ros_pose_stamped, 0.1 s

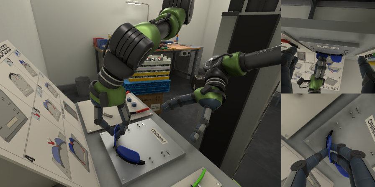R 454 -107 39, -8 9 -99, -74 66 12, 0, tips 0 -7 145, 12 9 147, -12 8 147. L 277 -21 51, 77 -28 -57, 29 95 -6, 126, tips 0 75 145, 12 -74 147, -12 -74 147. Base. Camera 614 184 313, -59 -69 -43, -77 63 4
right_pose: {position: {x: 0.4542, y: -0.1071, z: 0.0394}, orientation: {x: 0.409, y: -0.911, z: -0.058, w: 0.016}}
right_gripper: {position: 0.0000}
right_thumb: {thumb_x: 0.0000, thumb_y: -0.0067, thumb_z: 0.1449}
right_index: {index_x: 0.0115, index_y: 0.0092, index_z: 0.1467}
right_middle: {middle_x: -0.0115, middle_y: 0.0083, middle_z: 0.1470}
left_pose: {position: {x: 0.2772, y: -0.0215, z: 0.0510}, orientation: {x: 0.117, y: 0.879, z: -0.096, w: 0.453}}
left_gripper: {position: 0.1261}
left_thumb: {thumb_x: 0.0000, thumb_y: 0.0752, thumb_z: 0.1454}
left_index: {index_x: 0.0115, index_y: -0.0741, index_z: 0.1465}
left_middle: {middle_x: -0.0115, middle_y: -0.0741, middle_z: 0.1465}
base: {forward: 0.0000, left: 0.0000, turn_left: 0.000}

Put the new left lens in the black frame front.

right_pose: {position: {x: 0.4538, y: -0.1073, z: 0.0411}, orientation: {x: 0.409, y: -0.911, z: -0.058, w: 0.015}}
right_thumb: {thumb_x: 0.0000, thumb_y: -0.0082, thumb_z: 0.1444}
right_index: {index_x: 0.0115, index_y: 0.0113, index_z: 0.1463}
right_middle: {middle_x: -0.0115, middle_y: 0.0099, middle_z: 0.1465}
left_pose: {position: {x: 0.2771, y: -0.0216, z: 0.0508}, orientation: {x: 0.117, y: 0.878, z: -0.096, w: 0.454}}
base: {forward: -0.0002, left: 0.0001, turn_left: 0.000}
